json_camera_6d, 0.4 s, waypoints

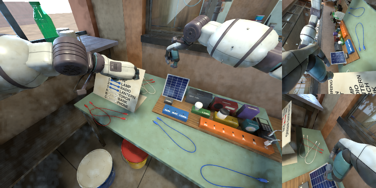R 193 -188 676, 1 75 66, -27 -63 73, 14, tips 24 34 133, 26 81 135, 9 54 93. L -52 -78 496, 15 4 99, -99 4 15, 11, tips 21 -36 153, 23 -80 155, 9 -54 93. Base. Camera 575, 0 -75 -66
{"right": {"position": [0.193, -0.188, 0.676], "rotation": [-0.964, 0.179, -0.197, -0.267, -0.632, 0.728], "gripper": 0.014, "thumb": [0.024, 0.034, 0.133], "index": [0.026, 0.081, 0.135], "middle": [0.009, 0.054, 0.093]}, "left": {"position": [-0.052, -0.078, 0.496], "rotation": [0.031, 0.998, -0.049, -0.988, 0.038, 0.148], "gripper": 0.011, "thumb": [0.021, -0.036, 0.153], "index": [0.023, -0.080, 0.155], "middle": [0.009, -0.054, 0.093]}, "base": [0.000, 0.000, 0.000]}

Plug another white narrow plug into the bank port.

{"right": {"position": [0.124, -0.127, 0.762], "rotation": [-0.940, 0.231, -0.252, -0.341, -0.616, 0.710], "gripper": 0.011, "thumb": [0.024, 0.035, 0.133], "index": [0.026, 0.078, 0.135], "middle": [0.009, 0.055, 0.093]}, "left": {"position": [-0.052, -0.077, 0.496], "rotation": [0.031, 0.998, -0.049, -0.988, 0.038, 0.149], "gripper": 0.011, "thumb": [0.021, -0.036, 0.153], "index": [0.023, -0.080, 0.155], "middle": [0.009, -0.054, 0.093]}, "base": [0.000, 0.000, 0.000]}
